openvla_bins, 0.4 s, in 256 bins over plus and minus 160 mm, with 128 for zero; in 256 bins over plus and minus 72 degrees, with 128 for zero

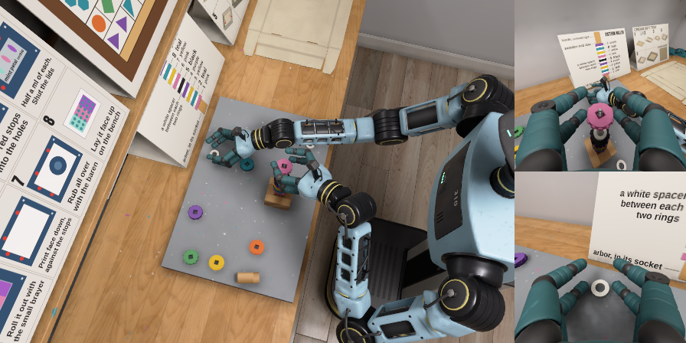R -132 -63 1330, -93 21 31, -8 -92 37, 35, tips 19 -26 131, 19 25 131, -19 25 131, -19 -25 131. L 66 -21 1082, -66 -47 59, 71 -65 27, 34, tips 19 25 131, 19 -25 131, -19 -27 131, -19 27 131. Base. Camera 1264, 1 -38 -93

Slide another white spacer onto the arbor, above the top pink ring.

128 128 129 128 128 128 79 128 128 128 128 128 128 128 128 128 128 128 128 127 143 164 128 128 128 77 128 128 128 128 128 128 128 129 127 128 127 127 128 128 128
